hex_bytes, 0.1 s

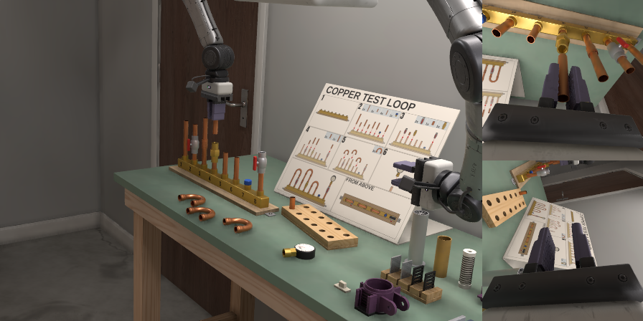R 354 353 1257, -57 1 82, 0 -100 1, 27. L -59 363 1850, 0 100 0, -57 0 82, 14. Base. Camera 586, 1 26 97, 100 -5 0

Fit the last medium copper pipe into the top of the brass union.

800800800800800800B7D7F680285A7F37E7800FFF800800800
